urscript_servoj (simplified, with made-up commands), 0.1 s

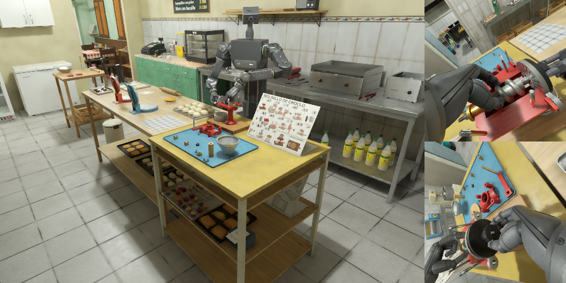R joints 12 21 -29 104 39 -43 119, 537 -21 168, 36 93 0, 58 -23 -78, 24, tips 7 21 104, 21 58 105, 5 57 105, -9 36 47, -18 35 43. L joints 68 39 -81 93 61 -47 42, 578 79 183, -9 -24 -97, -93 36 0, 23, tips 12 -23 103, 21 -57 107, 5 -61 106, -9 -35 49, -18 -34 45. Torso joints 896. Base. Camera 2273 955 765, -78 -47 -42, -50 86 -3
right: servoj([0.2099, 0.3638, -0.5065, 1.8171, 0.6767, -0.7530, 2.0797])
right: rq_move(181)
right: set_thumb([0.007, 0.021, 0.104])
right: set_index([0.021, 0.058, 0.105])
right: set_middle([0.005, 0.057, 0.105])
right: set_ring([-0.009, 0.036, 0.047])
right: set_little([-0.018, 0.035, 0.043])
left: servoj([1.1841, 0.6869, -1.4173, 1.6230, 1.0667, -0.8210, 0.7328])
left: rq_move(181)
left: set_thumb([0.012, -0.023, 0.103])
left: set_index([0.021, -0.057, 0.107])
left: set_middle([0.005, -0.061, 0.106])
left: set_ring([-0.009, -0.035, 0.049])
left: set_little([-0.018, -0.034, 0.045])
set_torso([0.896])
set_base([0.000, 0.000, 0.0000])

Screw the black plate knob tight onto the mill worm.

right: servoj([0.2124, 0.3630, -0.5053, 1.8182, 0.6815, -0.7639, 2.0866])
right: rq_move(227)
right: set_thumb([0.026, 0.054, 0.089])
right: set_index([0.017, 0.039, 0.098])
right: set_middle([0.004, 0.042, 0.098])
left: servoj([1.1851, 0.6877, -1.4170, 1.6232, 1.0698, -0.8221, 0.7308])
left: rq_move(228)
left: set_thumb([0.018, -0.052, 0.091])
left: set_index([0.017, -0.032, 0.097])
left: set_middle([0.005, -0.039, 0.096])
left: set_ring([-0.009, -0.036, 0.048])
left: set_little([-0.018, -0.035, 0.044])
set_base([0.000, 0.000, 0.0001])
